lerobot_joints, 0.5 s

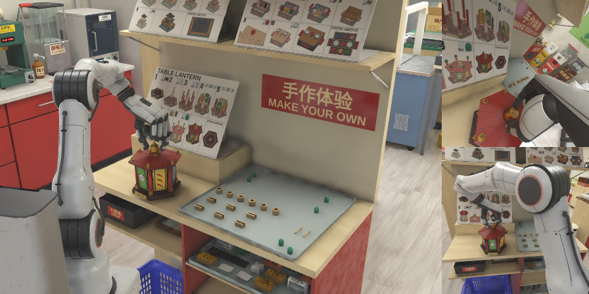R joints -14 20 84 -69 105 74, 631 6 179, -2 0 -100, 4 -100 0, 20, tips 21 37 176, 21 97 178, 9 60 101, -14 58 89, -31 56 82. Torso joints 453. Base. Camera -814 -572 831, 90 21 -39, 22 -97 0
{"j1.pos": -14.2, "j2.pos": 19.9, "j3.pos": 84.2, "j4.pos": -68.9, "j5.pos": 104.7, "j6.pos": 74.4, "grip.pos": 15, "thumb_x.pos": 21.4, "thumb_y.pos": 37.2, "thumb_z.pos": 176.2, "index_x.pos": 21.3, "index_y.pos": 97.1, "index_z.pos": 177.6, "middle_x.pos": 9.1, "middle_y.pos": 60.2, "middle_z.pos": 101.1, "ring_x.pos": -13.9, "ring_y.pos": 57.7, "ring_z.pos": 88.9, "little_x.pos": -31.0, "little_y.pos": 56.1, "little_z.pos": 81.7, "t1.pos": 453.1, "forward.pos": 0.0, "left.pos": 0.0, "turn_left.pos": 0.0}

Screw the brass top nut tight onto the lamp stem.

{"j1.pos": -9.0, "j2.pos": 3.3, "j3.pos": 104.9, "j4.pos": -50.7, "j5.pos": 59.9, "j6.pos": 49.0, "grip.pos": 15, "thumb_x.pos": 20.8, "thumb_y.pos": 37.1, "thumb_z.pos": 176.2, "index_x.pos": 21.3, "index_y.pos": 96.0, "index_z.pos": 177.5, "middle_x.pos": 9.1, "middle_y.pos": 61.4, "middle_z.pos": 105.1, "ring_x.pos": -13.8, "ring_y.pos": 57.2, "ring_z.pos": 93.7, "little_x.pos": -29.9, "little_y.pos": 55.8, "little_z.pos": 85.0, "t1.pos": 453.1, "forward.pos": -0.1, "left.pos": -0.1, "turn_left.pos": 0.0}
